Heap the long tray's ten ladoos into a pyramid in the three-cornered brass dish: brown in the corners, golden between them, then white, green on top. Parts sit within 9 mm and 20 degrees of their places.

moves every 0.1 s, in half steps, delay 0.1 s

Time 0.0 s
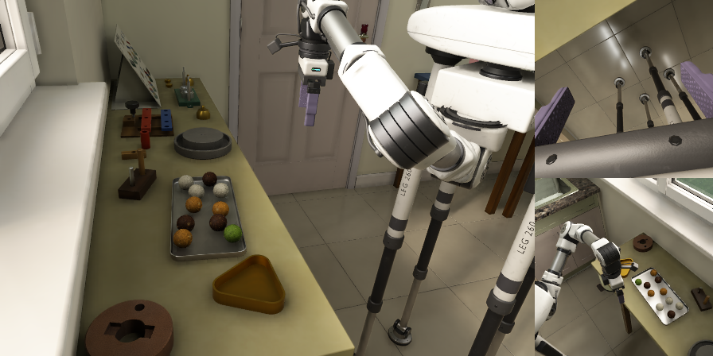C529 R524575463498600501496499600110e552551382

hold
R500496500
R500484500e500484500
R500470500e500468500
R500456500e500456500
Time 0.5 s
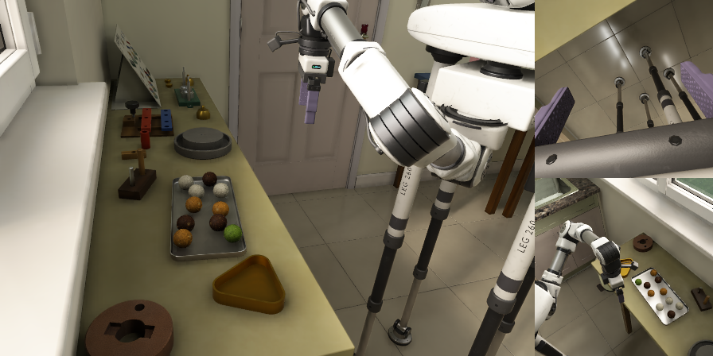C529 R524573463498600501496499600110e552550382

R500448500e500452502
R500444500e502450502
R500454500e500456500
R500458500e500456500
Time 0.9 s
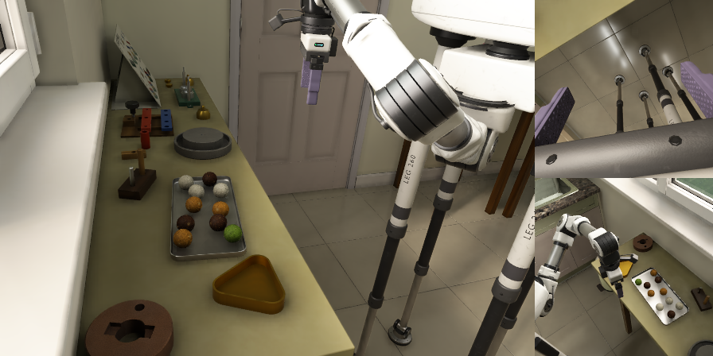C529 R524562463498600501496499600110e552540383

R500456500e500456500
R500458500e500456500
R500458500e500456500
R500456500e500456500
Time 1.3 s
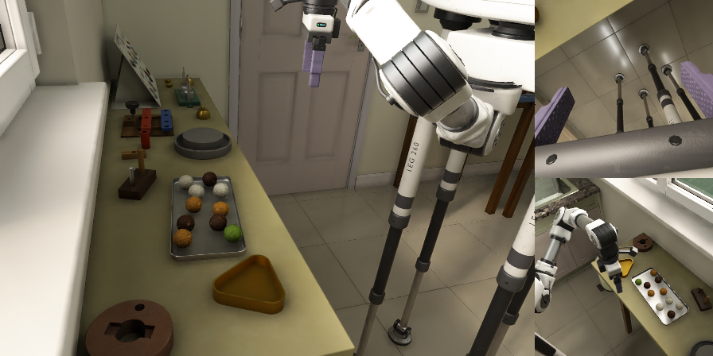C529 R524553463498600501496499600110e552531383

R500458500e500458500
R500468500e498462498
R500482500e498476498
hold
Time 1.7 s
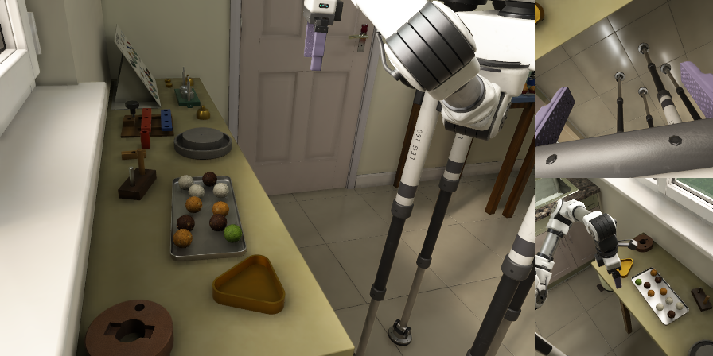C529 R524545463498600501496499600110e552522383

hold
R500500500
hold
R500500500500500500460
R489504504501502504460
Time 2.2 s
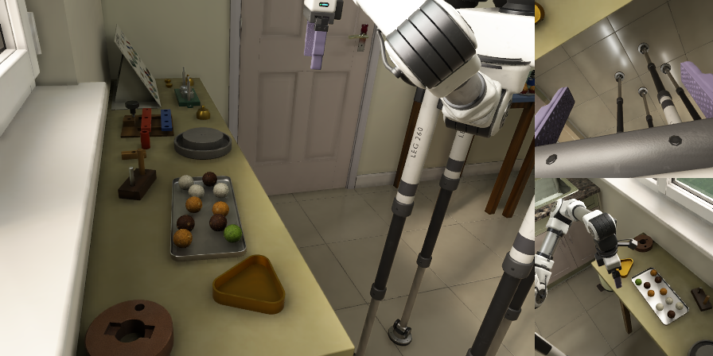C529 R524545463498600501496499600110e552521382

R471514511502504511460
R452530517505508517460
R432546523507512526466
R424556526508512532500
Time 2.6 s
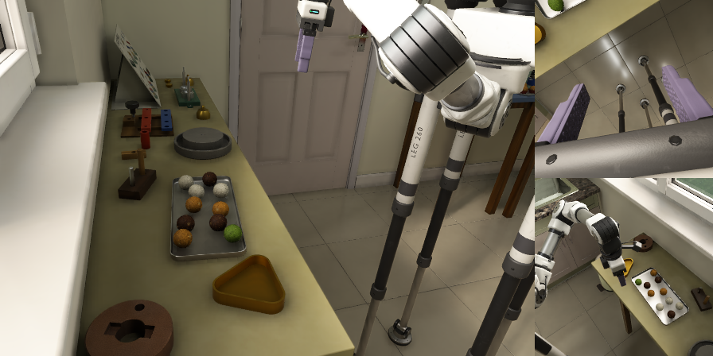C529 R517550465489599504500496600068e551523383

R424560526508512534500
R428564526506514534500
R430568525506514534500e485550493
R432568523506512534500e487554491
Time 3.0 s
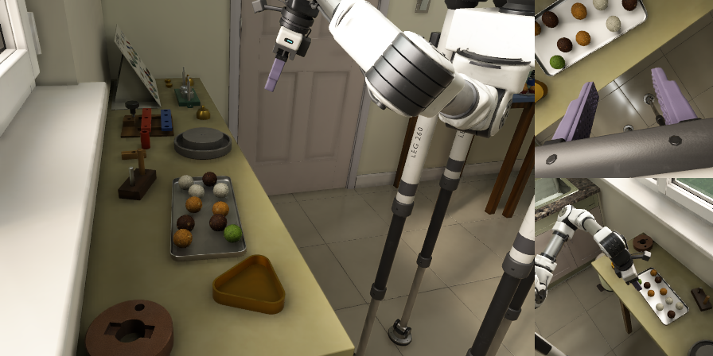C529 R501563471467594510511493599056e547531382

R434570524504512533500
R437570522504512533500
R437570522503512535500
R439572521503510535500
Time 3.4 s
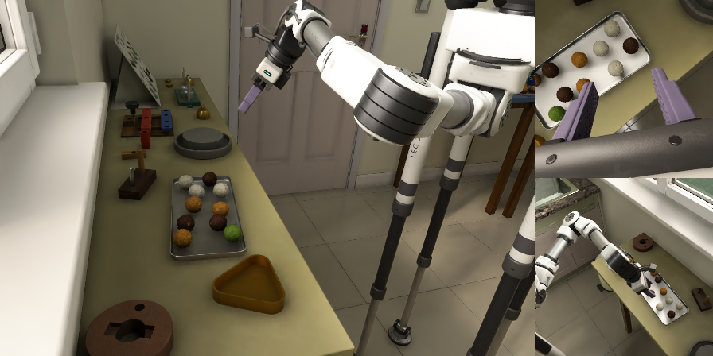C529 R486579476445582517522494597056e544544380

R441572521501510535500
R447564518500510531500
R460548515499508524500
R476530508501504516500
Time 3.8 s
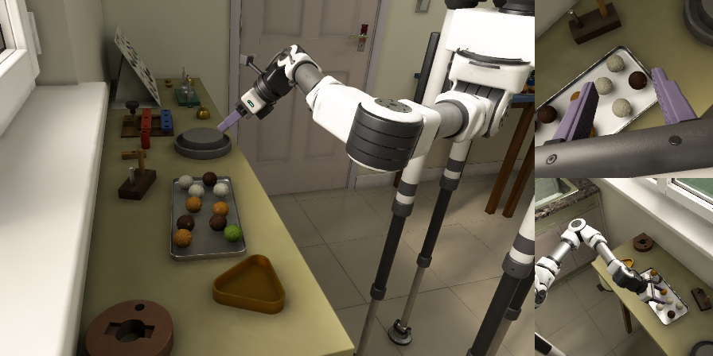C529 R475592480431569522530500595056e542554380

hold
R498502500
hold
hold
R495508505
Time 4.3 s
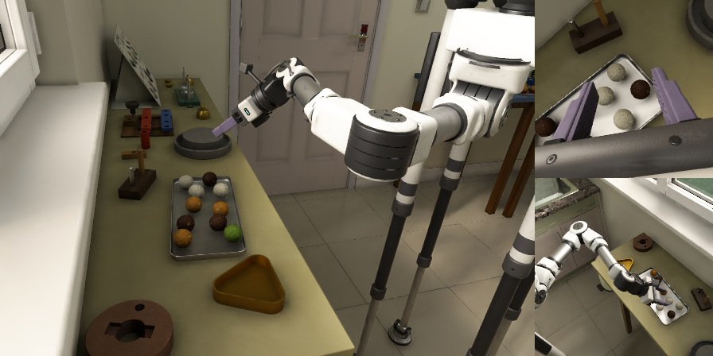C529 R474593481428566523530500595056e542556380

R488518510500502500500
R482542517500506500500
R478570520500512500500
R480588520500514498500
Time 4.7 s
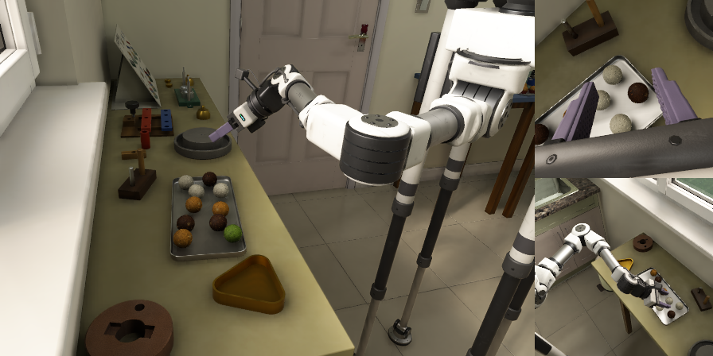C529 R471600483429566525533500594056e541559382

R482590517500514500500
R487572514500510500500e496534509
R490550510500506500500e496520507
R495526507e497512505
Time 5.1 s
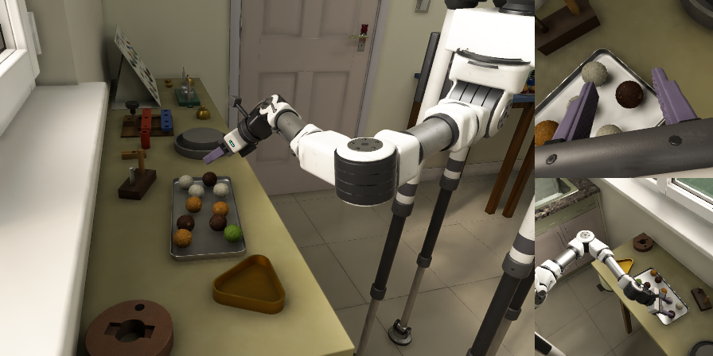C529 R467617487432567531541500591056e540569384

Re500510502
hold
hold
R500502500500500500497
R496512499500500500496
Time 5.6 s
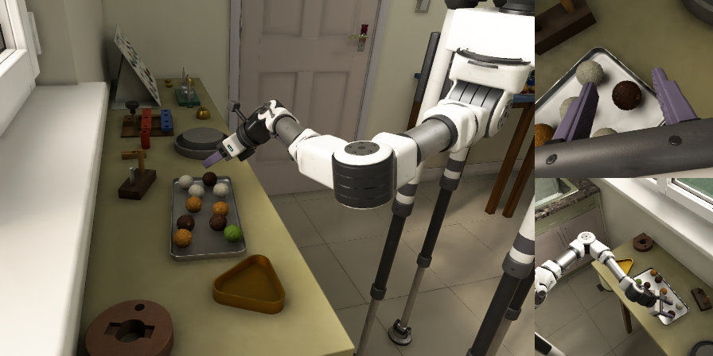C529 R467618487432566531541500591056e540571385

R494524501
R494534501
R496538501500500500497
R498532500
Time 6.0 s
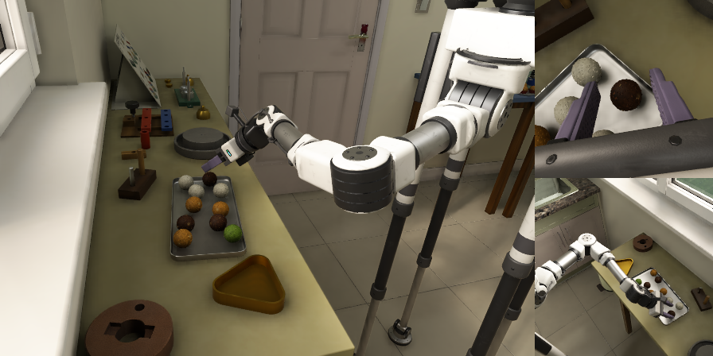C529 R466624487432566531541500591049e540575385

R500522500500502500497
R500510500
R500504500500500500497
R500502500
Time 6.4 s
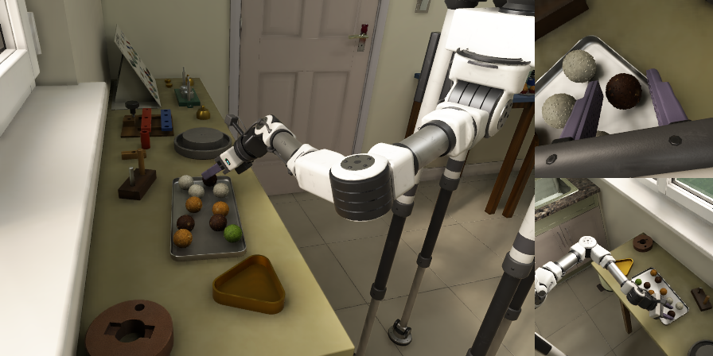C529 R466628487432566532542500591043e540577386

R500502500500500500497
hold
R500500500500500500497
hold
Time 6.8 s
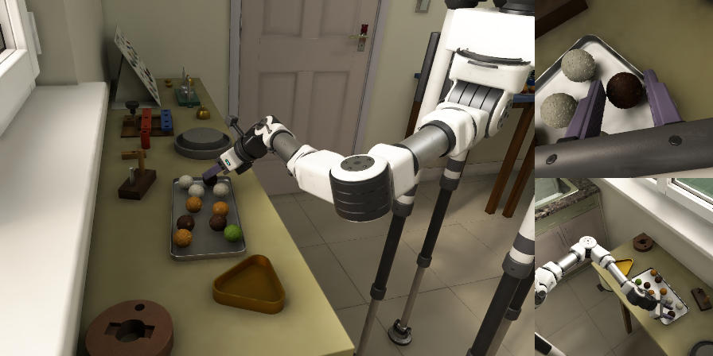C529 R466628487432567532542500591040e540577386

R500500500500500500497
hold
R500500500500500500497
hold
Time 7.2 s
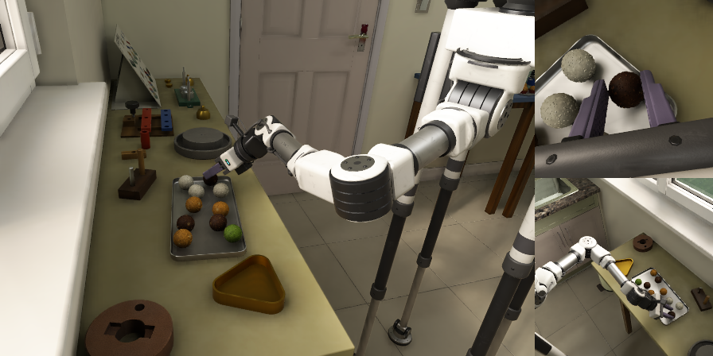C529 R466628487432566532542500591034e540577386

R498502500500500500497
hold
R500500500500500500497
hold
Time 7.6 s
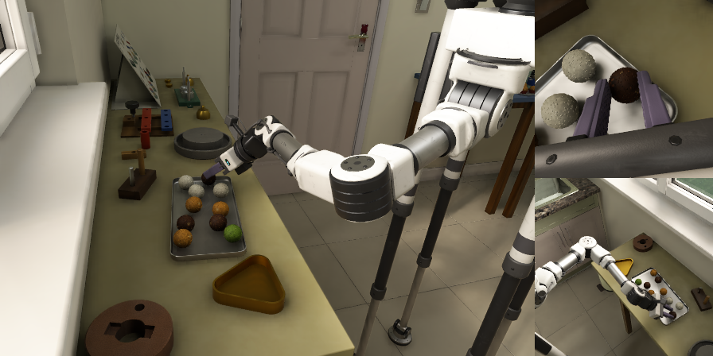C529 R466628487432566532542500591025e540577386

R500500500500500500497
hold
R500500500500500500497
hold
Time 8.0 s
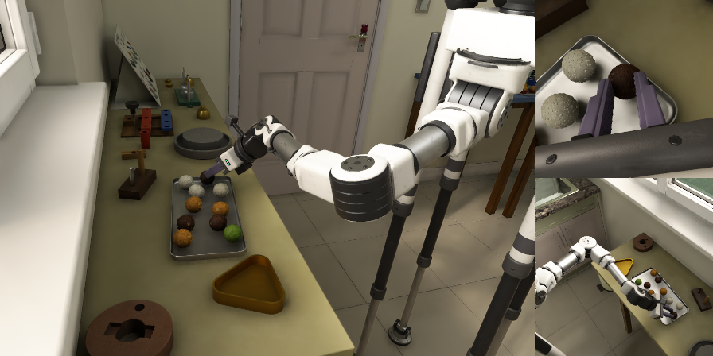C529 R466628487432566532542500591019e540577386

R500500500500500500497
hold
R500502500500500500497
hold
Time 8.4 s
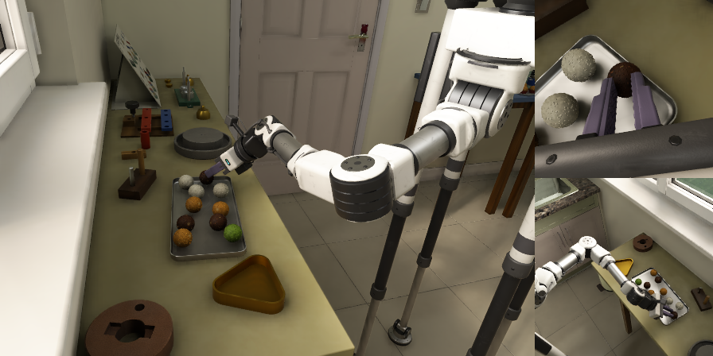C529 R466628487432566532542500591016e540577385

R500500500500500500497
hold
R500500500500500500497
hold
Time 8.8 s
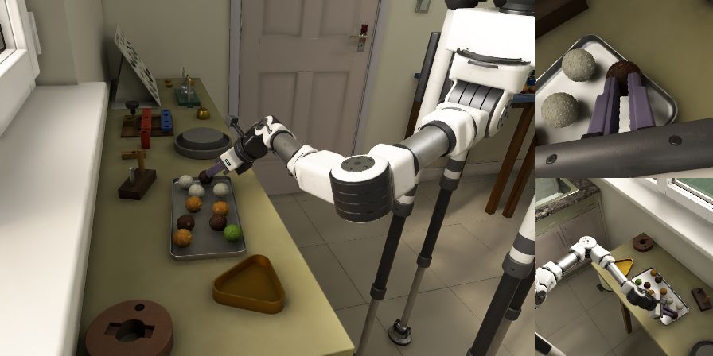C529 R466628487432566532542500591010e540577385

R500500500500500500497
hold
hold
hold
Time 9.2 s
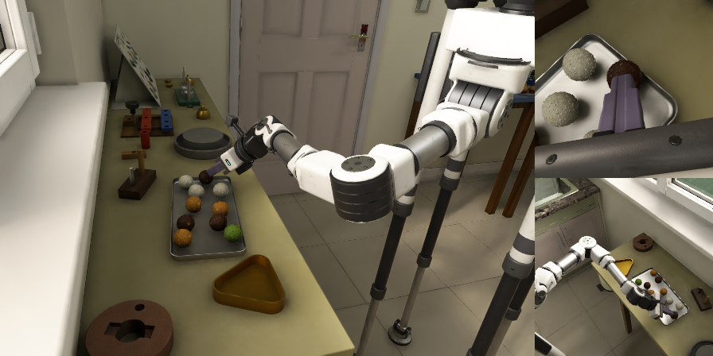C529 R466628487432566532542500591000e540577385

R498500500500500500540
R498500500500500500540e498492500
R500500500500500500540
R500502500500500500540
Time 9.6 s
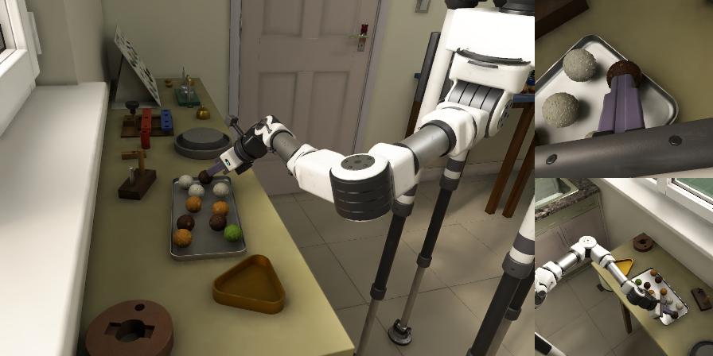C529 R466628487432566532542500591000e540577385

R500502500500500500540
R500500500500500500540
R500500500500500500529
hold
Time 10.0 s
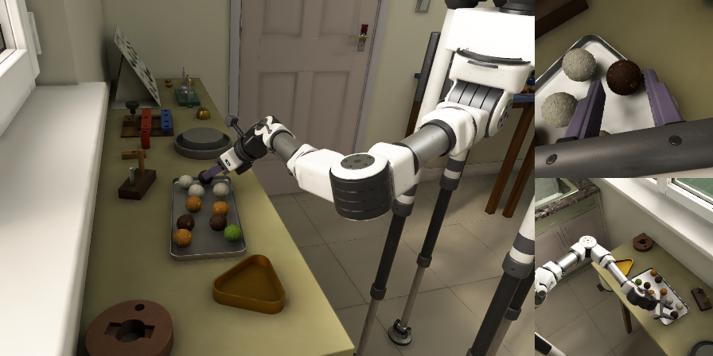C529 R466628487432566532542500591048e540576385

R500500500
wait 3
R493500503500496500497
R489500506500490500500
R482502509500490500500
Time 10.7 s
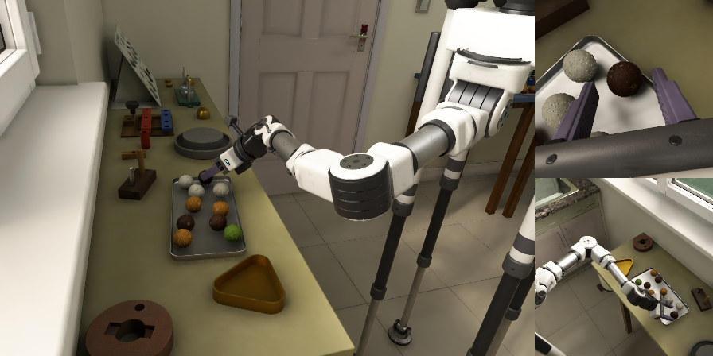C529 R465628487432566530540500591055e540577386

R482504509500492500500
R487506506
R493506505500498500497
R498504502
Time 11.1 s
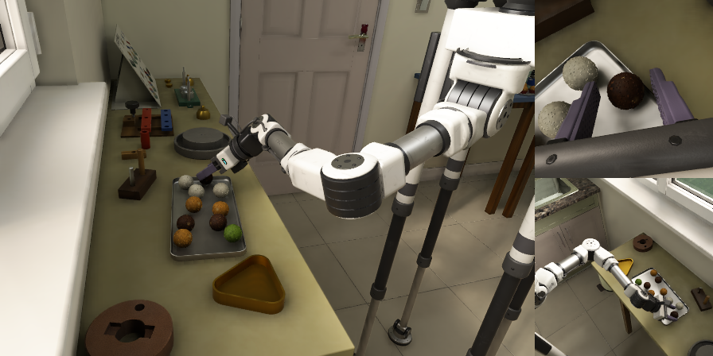C529 R462629489430567527536500593049e537579390

R498504500500500502497
hold
R500500500500500500497
hold
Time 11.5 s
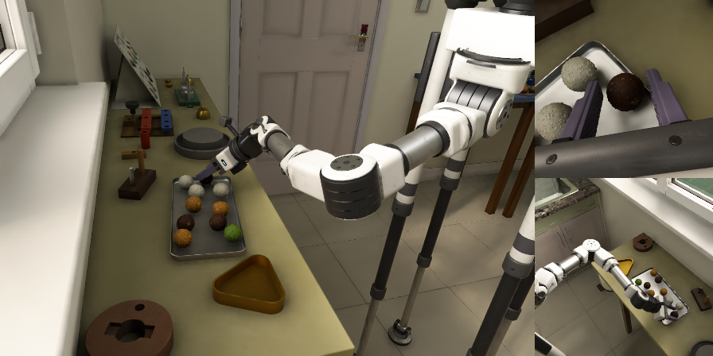C529 R462630489430566527536500593043e537579390

R500500500500500500497
hold
R500500500500500500497
hold
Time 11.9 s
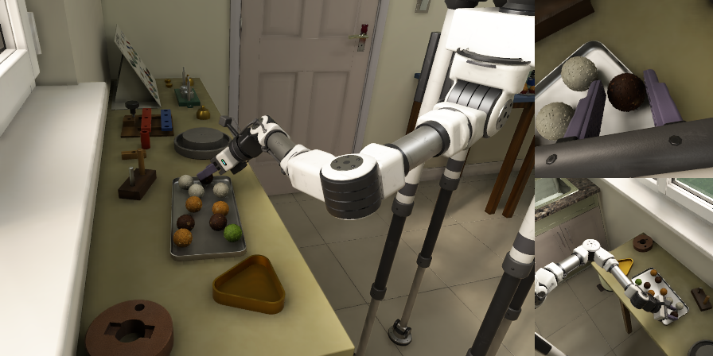C529 R462629489430566527536500593039e537579390

hold
R500500500500500500497
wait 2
R503484496
R507468487
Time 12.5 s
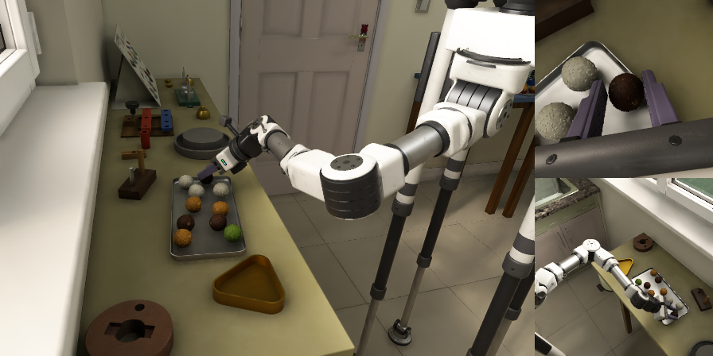C529 R462629489430566527536500593037e537579390

R516454462500496500500e516464469
R527450438500492500500
R535454417500490500500
R541464408500488498500
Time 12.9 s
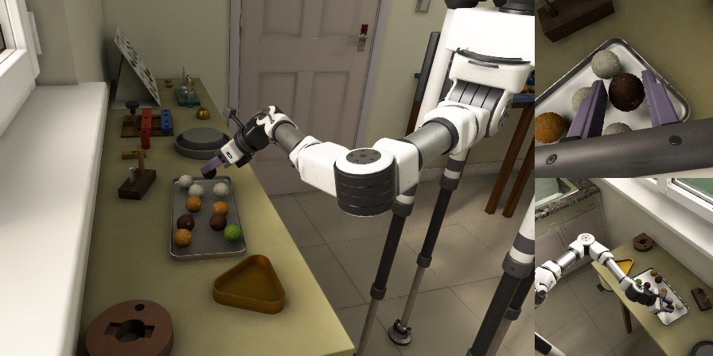C529 R467619477429566524531500595037e544572380

R544474401500486498500e572478433
R544482401500486498500e578478436
R544486399498484500500e583484439
R544490399498484500500e589486444
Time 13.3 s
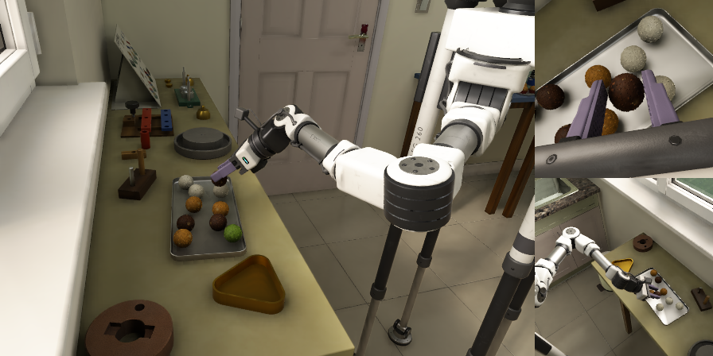C529 R475615459428567517523500597037e556569370

R545494397500484498500e596488450
R543496396500482498500e596486456
R545496397500482498500e599488464
R544498399500482500500e602486469
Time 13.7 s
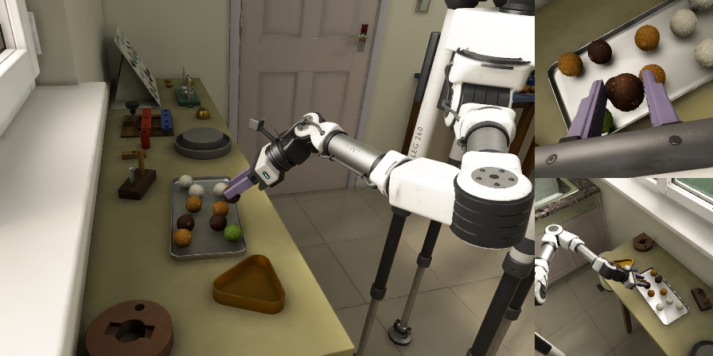C529 R485613435426567507509500600037e581566357

R544500399500482500500
R544502399498484498500
R545504397498484498500e604484490
R545506397500484500500e607484497
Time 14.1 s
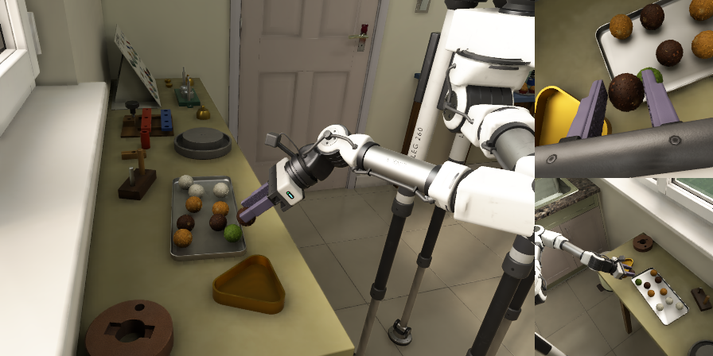C529 R493613416427568499499500600037e598564353

R544510399500486500500e604480502
R544510401500486498500e597478507
R541512406500488498500e587482511
R537512418500490500500e573488514
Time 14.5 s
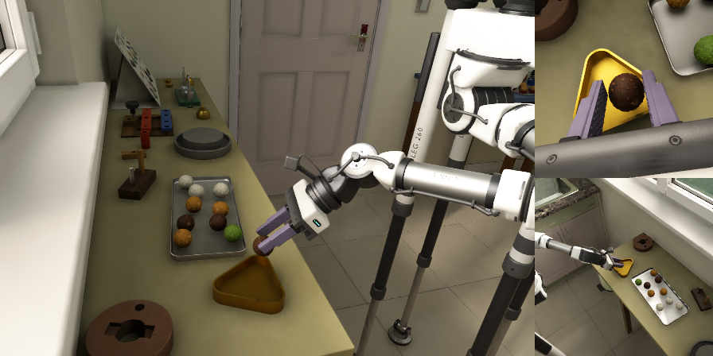C529 R503615395427568491488500599037e619560353

R528510438e555488513
R518508461e533488509
R508504481e513494505
hold
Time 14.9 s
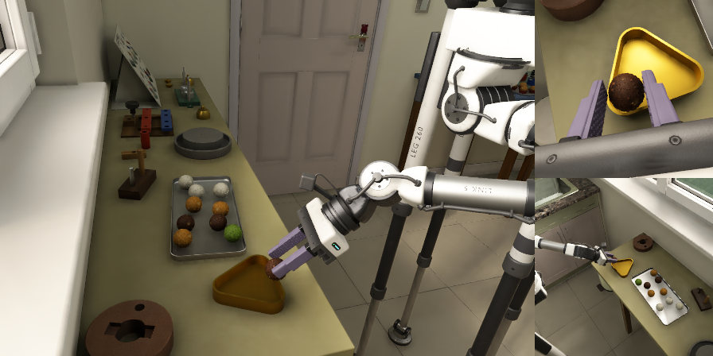C529 R508617384428568489485500599037e632557356

R500500498
hold
hold
R496508497
R493516495
